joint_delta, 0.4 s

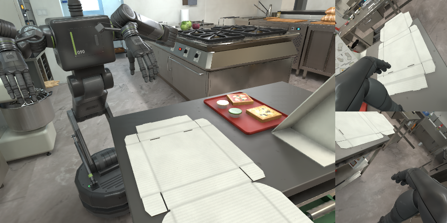R joints 45 64 -19 127 63 -96 41, 417 -314 1043, 0 0 -100, 100 0 0, 96, tips 15 -12 123, 21 106 124, 4 106 125, -13 107 122, -28 104 102. L joints 85 19 -67 95 49 -97 64, 541 36 1050, 0 0 -100, -100 0 0, 96, tips 15 12 123, 21 -106 124, 4 -106 125, -13 -107 122, -28 -104 102. Torso joints 292. Base. Camera 1218 -313 1279, -73 50 -46, 59 81 -6

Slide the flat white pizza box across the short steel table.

R500500500499500500499500 L500499500499500500500500 B502587418
